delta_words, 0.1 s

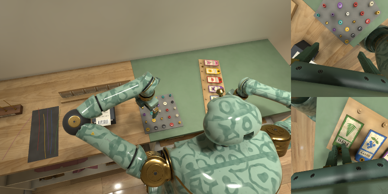R 500 932 471, -13 98 -12, -60 1 80, 13. L 20 780 397, 1 100 0, 68 0 -74, 110. Base. Camera 964, 2 86 51, 100 -2 0

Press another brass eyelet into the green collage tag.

R right 0 close 6 L right 0
